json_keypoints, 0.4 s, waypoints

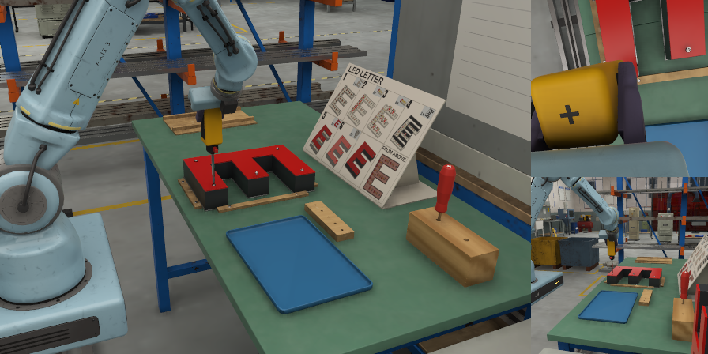R 478 290 235, -1 59 -80, 100 2 0, 41. Base. Camera 127 -834 622, 35 84 -42, 92 -38 1
{"arm": {"points": [479.9, 218.9, 331.2, 447.6, 289.5, 234.7, 508.8, 291.0, 234.8]}, "base": [0.0, 0.0, 0.000]}

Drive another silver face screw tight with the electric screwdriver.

{"arm": {"points": [483.7, 221.3, 332.2, 452.2, 290.3, 235.8, 503.8, 294.4, 235.7]}}
